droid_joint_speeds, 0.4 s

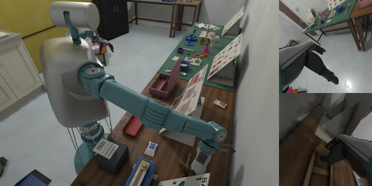R joints 95 69 -124 53 -91 92 -32, 317 -684 27, -3 -4 -100, -96 -28 4, 10, tips 15 35 124, 21 60 125, 4 60 125. L joints -36 56 54 133 66 -73 15, 348 448 138, 0 0 -100, -100 0 0, 96, tips 15 12 123, 21 -106 124, 4 -106 125. Torso joints 288. Base. Camera -34 -829 772, 37 67 -65, 87 -50 -2

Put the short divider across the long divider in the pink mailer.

[0.07, 0.02, 0.01, 0.00, -0.04, 0.07, -0.07, 0.87, 0.000, -0.005, 0.000, 0.000, 0.000, 0.000, 0.000, 0.000, 0.000, 0.00, 0.00, 0.00, 0.00, 0.00, 0.00, 0.00, 0.00, 0.000, 0.000, 0.000, 0.000, 0.000, 0.000, 0.000, 0.000, 0.000, 0.000, 0.000, 0.000, 0.000]
